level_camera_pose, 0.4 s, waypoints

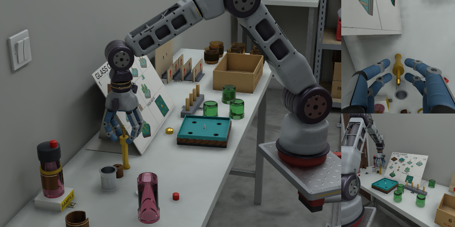R -154 744 1531, 0 100 0, 93 0 -37, 30, tips 18 -24 146, 18 22 146, -18 22 146, -18 -22 146. Base. Camera 1672, -1 40 92, 100 2 0
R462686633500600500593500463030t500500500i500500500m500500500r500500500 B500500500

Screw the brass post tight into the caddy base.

R461688633500600500593500463030t500502500i500501500m500501501r500499501
